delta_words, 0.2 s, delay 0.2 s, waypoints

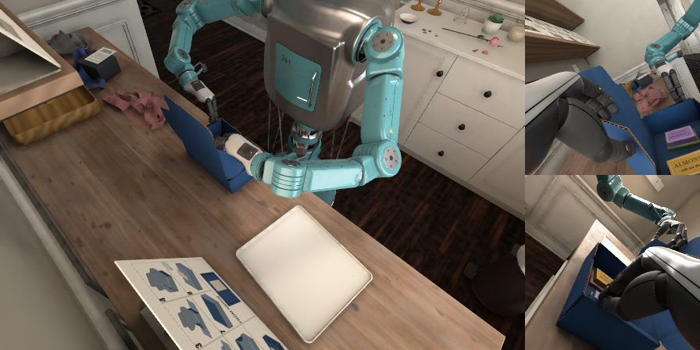R -154 686 765, 23 93 -30, 57 -38 -73, 0, tips 15 46 123, 22 52 126, 5 46 124. L -63 576 510, -32 80 50, 74 54 -40, 44, tips 16 -18 125, 21 -77 125, 4 -77 125. Base. Camera 1575, 2 80 60, 100 -3 0

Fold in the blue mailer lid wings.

R right 1 down 4 away 1 tipaway 0t501501500i498490497m500500500 L left 2 up 7 away 10 tipaway 15 ccw 10 tipleft 2 open 6t501503500i500498500m500497500 B500500500
